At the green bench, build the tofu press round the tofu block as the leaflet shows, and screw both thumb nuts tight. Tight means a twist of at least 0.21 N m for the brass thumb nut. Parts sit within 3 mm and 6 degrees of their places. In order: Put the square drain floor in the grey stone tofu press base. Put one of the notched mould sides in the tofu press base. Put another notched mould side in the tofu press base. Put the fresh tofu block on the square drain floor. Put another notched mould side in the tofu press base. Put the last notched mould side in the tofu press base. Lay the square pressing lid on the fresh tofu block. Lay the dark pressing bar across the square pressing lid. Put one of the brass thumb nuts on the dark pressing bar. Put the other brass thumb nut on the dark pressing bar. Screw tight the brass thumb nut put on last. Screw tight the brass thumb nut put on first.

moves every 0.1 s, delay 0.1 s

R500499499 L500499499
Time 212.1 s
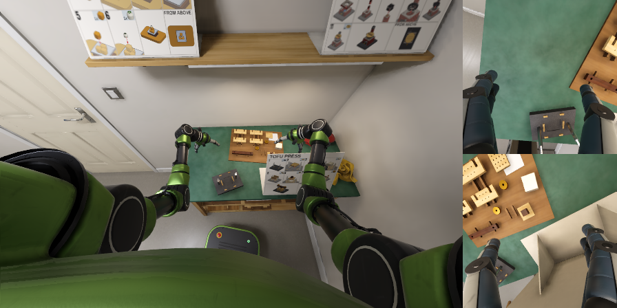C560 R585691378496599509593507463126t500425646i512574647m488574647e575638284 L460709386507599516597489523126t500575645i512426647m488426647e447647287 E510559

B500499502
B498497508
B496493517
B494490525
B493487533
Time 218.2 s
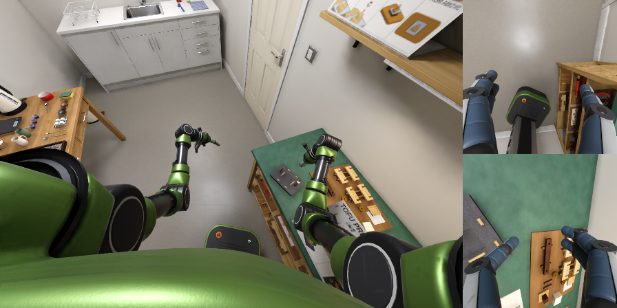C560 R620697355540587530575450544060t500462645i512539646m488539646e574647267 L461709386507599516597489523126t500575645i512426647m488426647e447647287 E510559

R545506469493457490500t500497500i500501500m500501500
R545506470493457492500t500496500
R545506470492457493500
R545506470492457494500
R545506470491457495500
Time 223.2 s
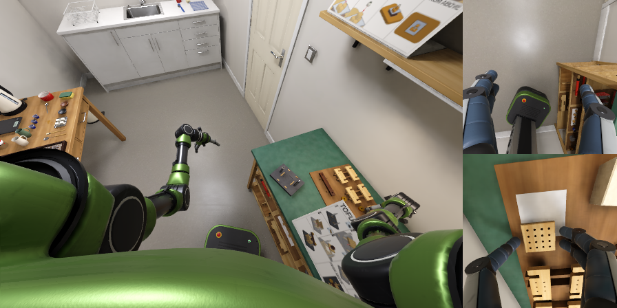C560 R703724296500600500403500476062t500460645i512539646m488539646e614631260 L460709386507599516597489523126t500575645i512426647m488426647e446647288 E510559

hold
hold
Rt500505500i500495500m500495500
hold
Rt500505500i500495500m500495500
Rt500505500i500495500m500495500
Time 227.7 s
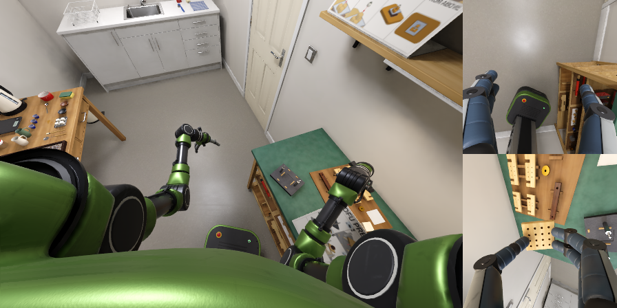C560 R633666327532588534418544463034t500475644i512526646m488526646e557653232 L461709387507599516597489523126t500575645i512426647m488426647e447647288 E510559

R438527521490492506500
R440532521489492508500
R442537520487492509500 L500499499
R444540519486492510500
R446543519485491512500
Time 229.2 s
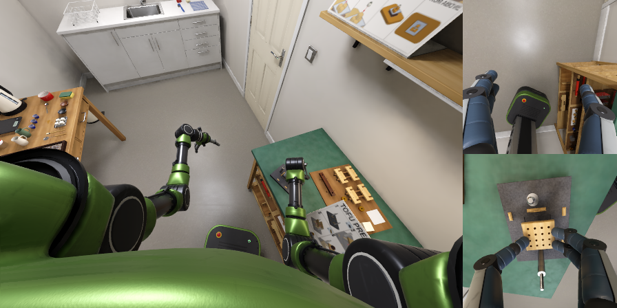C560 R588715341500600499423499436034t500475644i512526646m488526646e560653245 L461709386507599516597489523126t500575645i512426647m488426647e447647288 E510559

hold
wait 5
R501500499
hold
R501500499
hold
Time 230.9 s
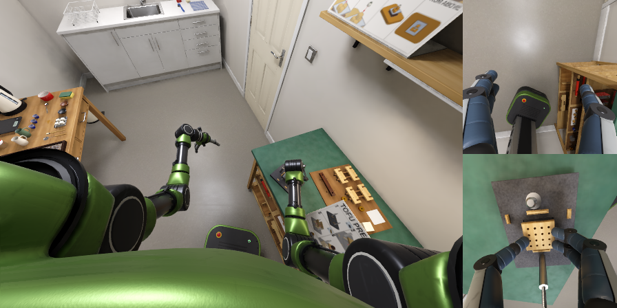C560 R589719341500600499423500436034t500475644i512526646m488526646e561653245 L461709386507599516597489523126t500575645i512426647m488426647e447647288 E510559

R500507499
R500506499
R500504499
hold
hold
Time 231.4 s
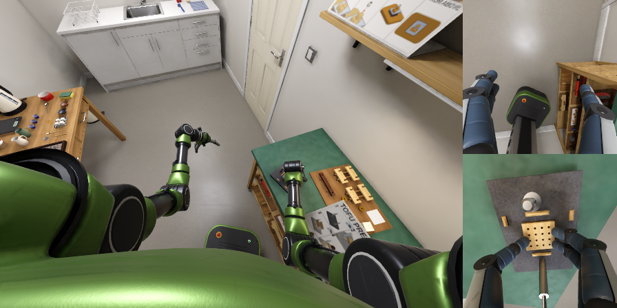C560 R589722341500600499423500436034t500475644i512526646m488526646e561653246 L461709386507599516597489523126t500575645i512426647m488426647e447647288 E510559

Ri500486496
Rt500512497i500490498m500490498
Rt500499500i500501500m500501500
Rt500488502i500510501m500510501
Rt500485502i500512501m500512501
Rt500484502i500513501m500513501
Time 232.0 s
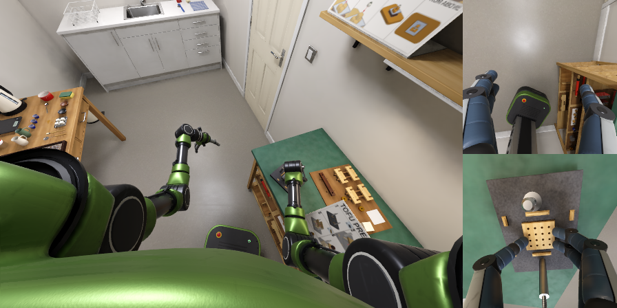C560 R589722341500600499423500436049t500467645i512533647m488533647e561653246 L461709386507599516597489523126t500575645i512426647m488426647e447647288 E510559

Rt500492500i500506500m500506500
Rt500499500i500502500m500502500
hold
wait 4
R500497499
R500494499
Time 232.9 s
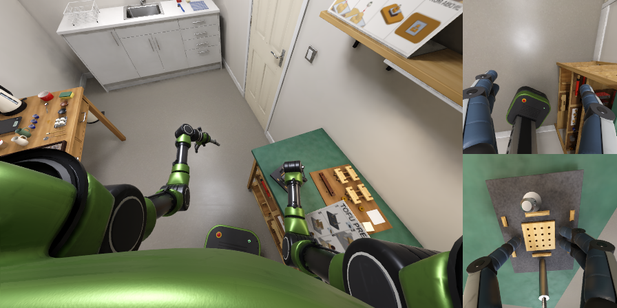C560 R589722341500600499423500436061t500461646i512539647m488539647e561653246 L461709386507599516597489523126t500575645i512426647m488426647e447647288 E510559

R500490499
R500487499
R500487499
R500488499
R500492499
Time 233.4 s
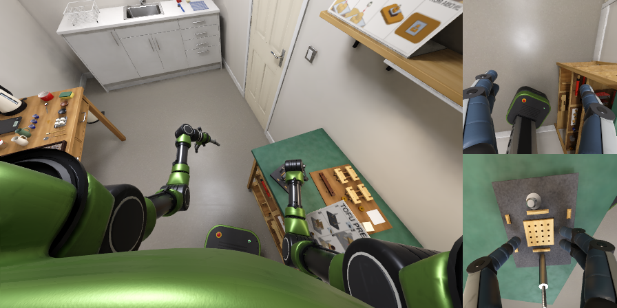C560 R589718341500600499423500436061t500461646i512539647m488539647e561653245 L461709386507599516597489523126t500575645i512426647m488426647e447647288 E510559

hold
R500498499500500501500
hold
hold
hold
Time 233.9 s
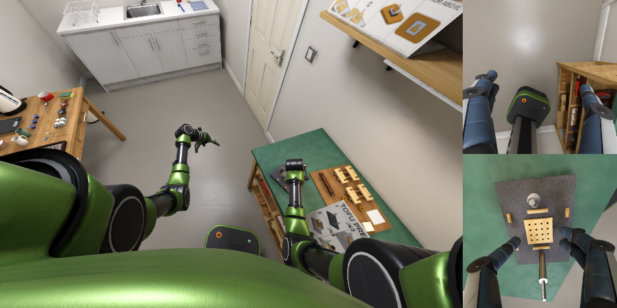C560 R589716341499600499423499436061t500461646i512539647m488539647e561653245 L461709386507599516597489523126t500575645i512426647m488426647e447647288 E510559

R500495499
R500490499
R500481499
R500473499
R500467499
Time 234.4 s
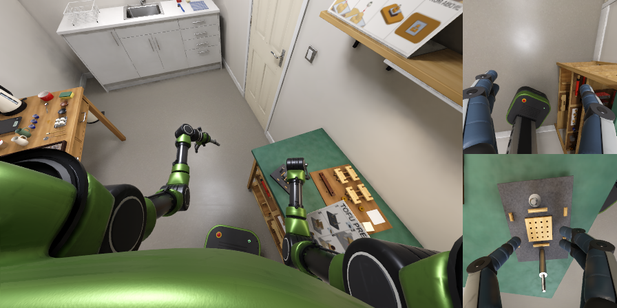C560 R589712341499600500423499436061t500461646i512539647m488539647e560653245 L461709386507599516597489523126t500575645i512426647m488426647e447647288 E510559

R500465499
R500470499
R500478499
R500487499
hold
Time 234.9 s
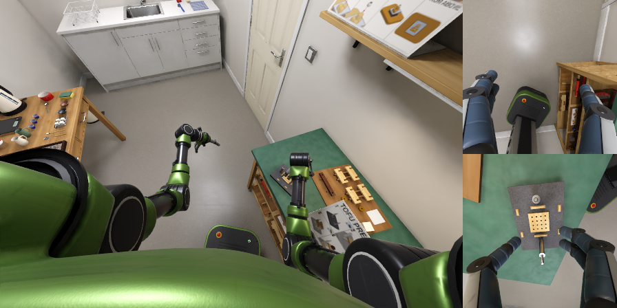C560 R589701341499600500423499436061t500461646i512539647m488539647e561653245 L461709386507599516597489523126t500575645i512426647m488426647e447647288 E510559

hold
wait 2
R501495499
R503490500
R505481501
R507476502
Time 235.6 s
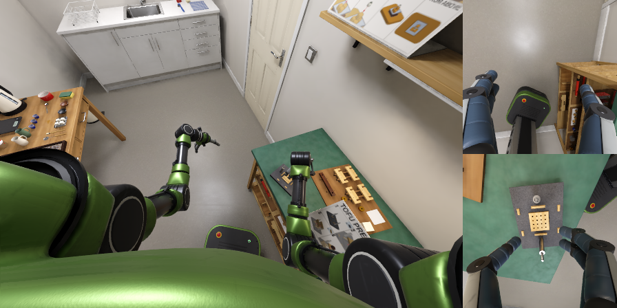C560 R589699341499600499423499436061t500461646i512539647m488539647e561653246 L461709386507599516597489523126t500575645i512426647m488426647e447647288 E510559

R507476501
R506480501
R503487500
hold
hold
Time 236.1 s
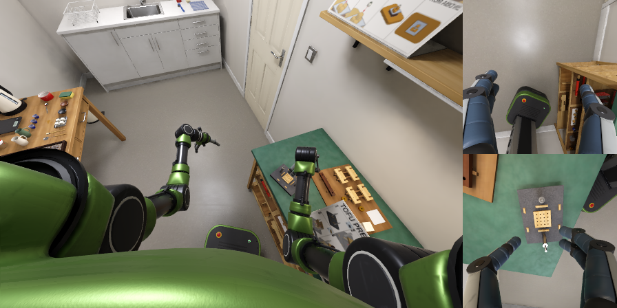C560 R591691342499600500423499436061t500461646i512539647m488539647e561653248 L461709386507599516597489523126t500575645i512426647m488426647e447647288 E510559

hold
hold
B502502498
B509508491
B518517482
R499500502 B528526472
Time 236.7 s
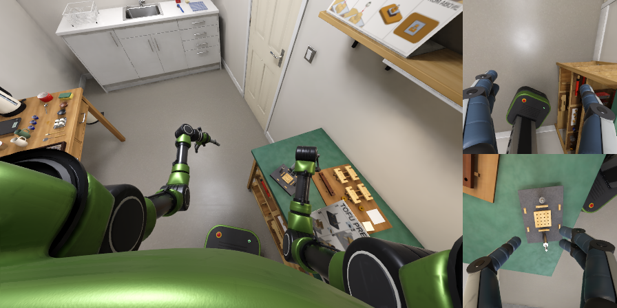C560 R591691343499600500423499436061t500461646i512539647m488539647e560653251 L460708387507598516597489523126t500575645i512426647m488426647e446647292 E510559

B537533464
R497500503500500499500 B544538458
B547541454
B549542452
B549542452
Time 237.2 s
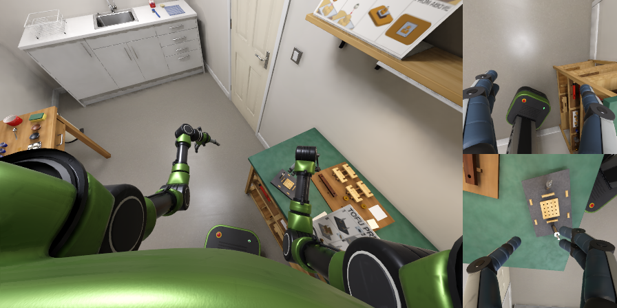C560 R592691342500600500423500436061t500461646i512539647m488539647e561653250 L461709387507599515597489523126t500575645i512426647m488426647e447647291 E510559

B546540454
B540535459
B534530466
B526523475
B516515484
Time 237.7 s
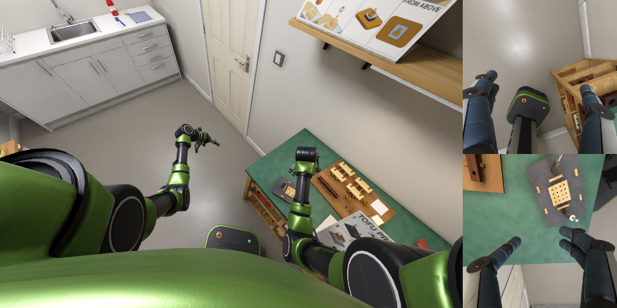C560 R592691341500600500423500436061t500461646i512539647m488539647e562653246 L461709386507599515597489523126t500575645i512426647m488426647e448647286 E510559

hold
hold
hold
hold
hold
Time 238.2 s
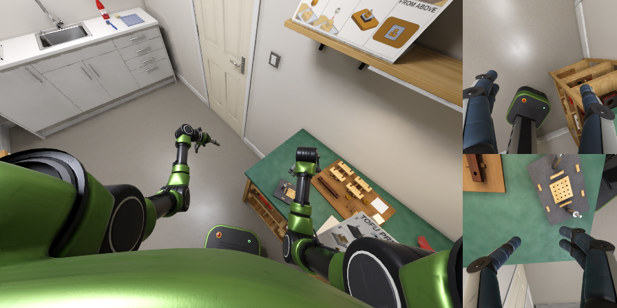C560 R591691342500600500423500436061t500461646i512539647m488539647e561653248 L460708386507598516597489523126t500575645i512426647m488426647e447647288 E510559

hold
hold
hold
hold
hold
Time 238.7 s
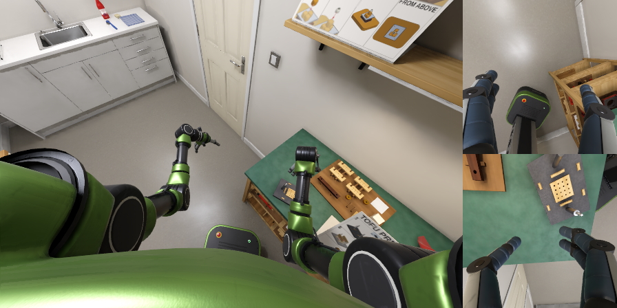C560 R591691342500600500423500436061t500461646i512539647m488539647e562653247 L461709386507599515597489523126t500575645i512426647m488426647e447647287 E510559

hold
hold
hold
R502500499500504503500t500495500i500505500m500505500
R505501499500509507500t500486500i500513500m500513500
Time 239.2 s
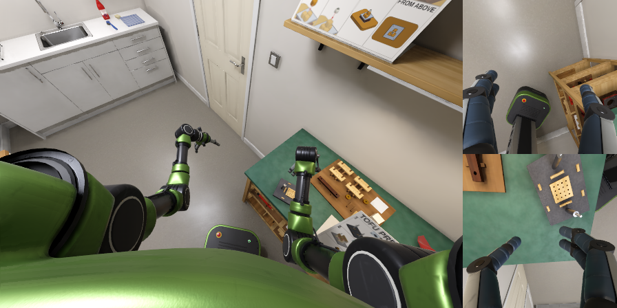C560 R591691342500600500423500436061t500461646i512539647m488539647e561653248 L461709386507599516597489523126t500575645i512426647m488426647e447647288 E510559

R511503498500518513500t500479500i500521500m500521500
R516505499500526518500t500482500i500519500m500519500
R519506499500532521500t500489499i500512499m500512499
R521506499501536521500
R521506499501539520500
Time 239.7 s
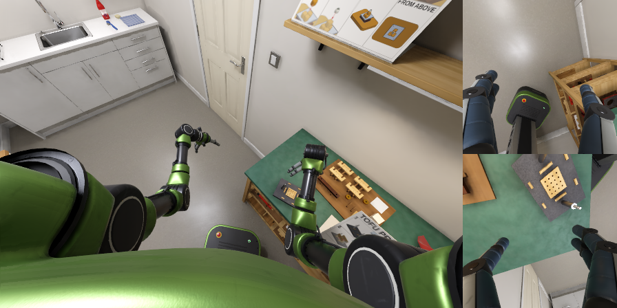C560 R596693342479598503410482461105t500439646i512561647m488561647e565652254 L461709386507599516597489523126t500575645i512426647m488426647e447647288 E510559

R522507499501540519500
R522506499502541517500
R522507499502541516500
R522506499501542514500
R522507499501543512500
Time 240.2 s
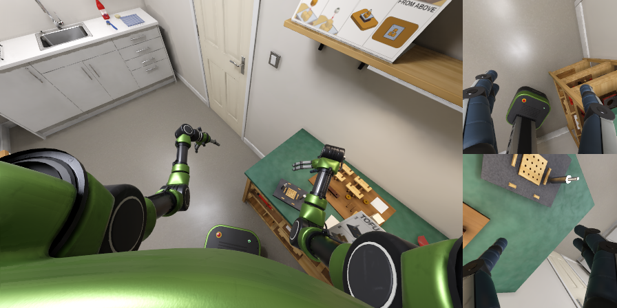C560 R604696343462590522410459513107t500438645i512562646m488562646e570650257 L461709386507599516597489523126t500575645i512426647m488426647e447647287 E510559

R522507499501543511500
R522507499501543509500
R522506500501543508500
R522506500500544507500
R523506500500544507500
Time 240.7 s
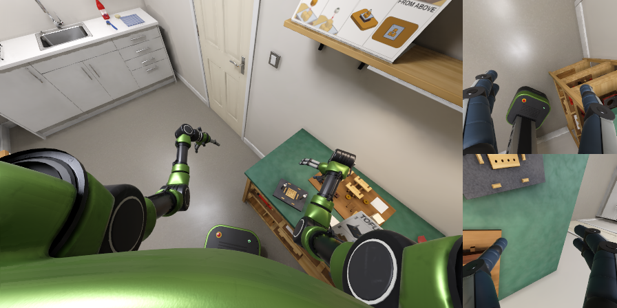C560 R613698344469584545439447559107t500438645i512562646m488562646e573650257 L461709386507599516597489523126t500575645i512426647m488426647e447647287 E510559

R523506501500544506500
R523507501500544505500
R522506502501545504500
R522506501501545503500
R522506501501545503500
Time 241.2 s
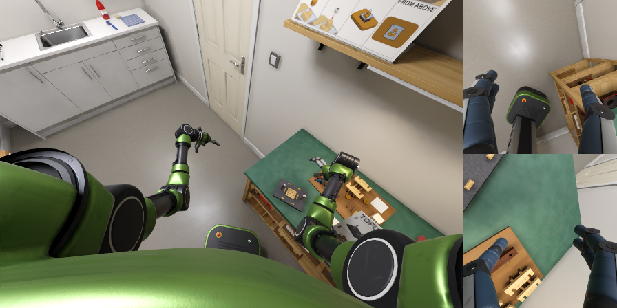C560 R623701345495582556488443582107t500438645i512562646m488562646e574650257 L461709386507599516597489523126t500575645i512426647m488426647e447647287 E510559

R523506502501545503500
R524506503502544503500
R524506503502544503500
R524506503503544503500
R524505503503545503500
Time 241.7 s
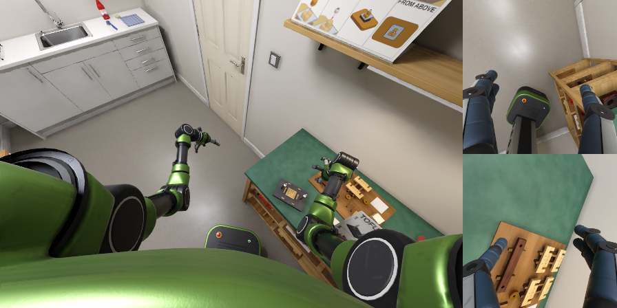C560 R633704347526582552540443571107t500438645i512562646m488562646e576649260 L461709386507599516597489523126t500575645i512426647m488426647e447647287 E510559

R524506502504545503500
R525505503504545504500
R525505502505544505500
R525504502506544506500
R526504502508543507500
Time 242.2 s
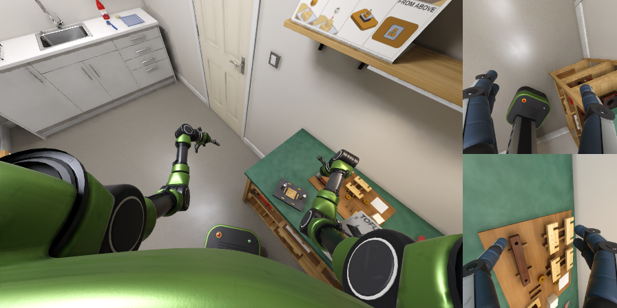C560 R643706348548582532576443531107t500438645i512562646m488562646e580646266 L461709386507599516597489523126t500575645i512426647m488426647e447647287 E510559

R526504502509543508500
R526504502510542509500
R525503502511542511500
R525503501512541512500
R525503500514540514500
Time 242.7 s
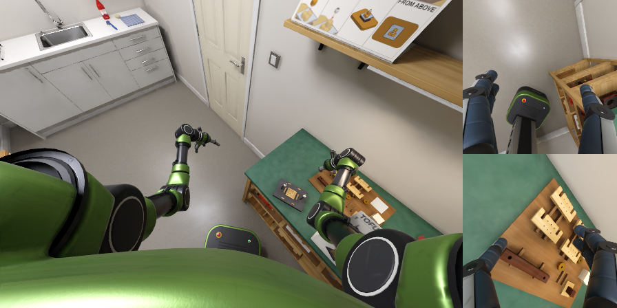C560 R654709349551585513585453475107t500438645i512562646m488562646e588642271 L460709386507599516597489523126t500575645i512426647m488426647e447647287 E510559

R525502499515538515500
R524502498518536517500
R524502498519534518500
R521506497519529517500
R517510497517523515500
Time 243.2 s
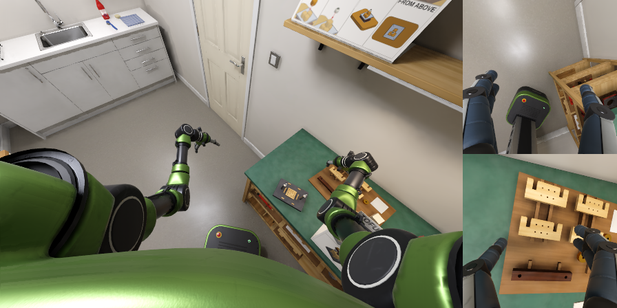C560 R664710349535593509567482428107t500438645i512562646m488562646e596638271 L460709386507599516597489523126t500575645i512426647m488426647e447647287 E510559

R510514497512515510500
R505514498507509505500
R501510499503504502500
hold
R499501499501500500500
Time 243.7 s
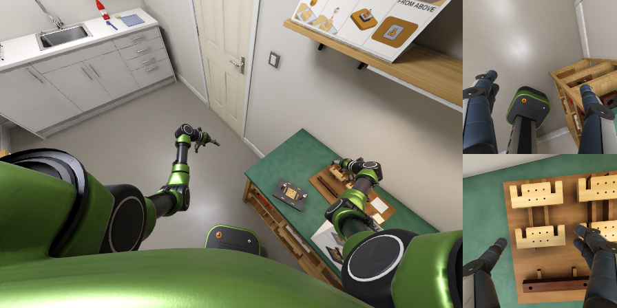C560 R667716349526595516554500416107t500438645i512562646m488562646e599637271 L460709386507599516597489523126t500575645i512426647m488426647e447647287 E510559

hold
hold
hold
R499500499
R499501499
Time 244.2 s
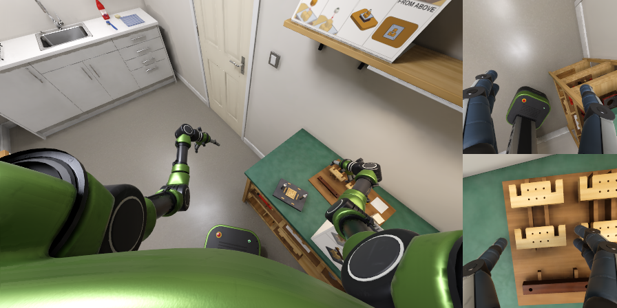C560 R667716349526595517554500416107t500438645i512562646m488562646e599637271 L460709386507599516597489523126t500575645i512426647m488426647e447647287 E510559

R499503499
R499505499
R499506499
R500506499
R499506499
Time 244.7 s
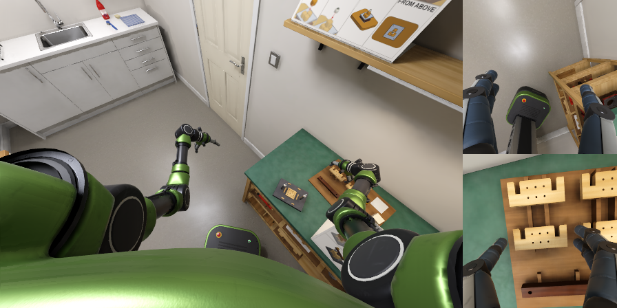C560 R667718349526595517554500416107t500438645i512562646m488562646e600636271 L460709386507599516597489523126t500575645i512426647m488426647e447647287 E510559

R499506499
R499506499
R499507499
R499506499
R499507498
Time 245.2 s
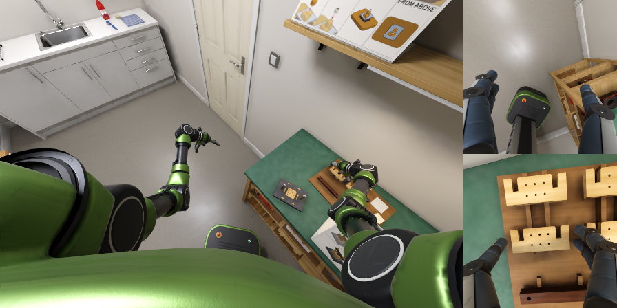C560 R667721349526595517554500416107t500438645i512562646m488562646e601635272 L460709386507599516597489523126t500575645i512426647m488426647e447647287 E510559

R499504499
hold
hold
R499499499
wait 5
R498498499
hold
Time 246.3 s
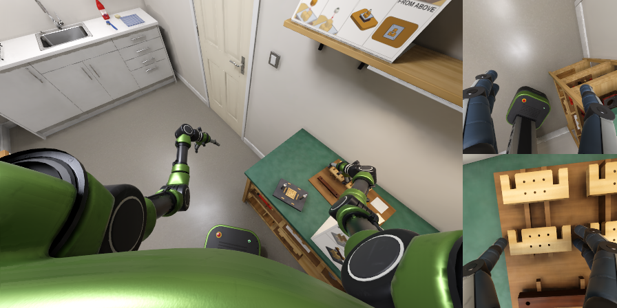C560 R667723349526595517554500416107t500438645i512562646m488562646e602634273 L460709386507599516597489523126t500575645i512426647m488426647e447647287 E510559

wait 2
Rt500502500i500498500m500498500 Lt500498500i500502500m500502500
Rt500506500i500494500m500494500 Lt500490500i500510500m500510500
Lt500488500i500512500m500512500
Rt500506500i500494500m500494500 Lt500489500i500511500m500511500
Rt500506500i500494500m500494500 Lt500489500i500511500m500511500
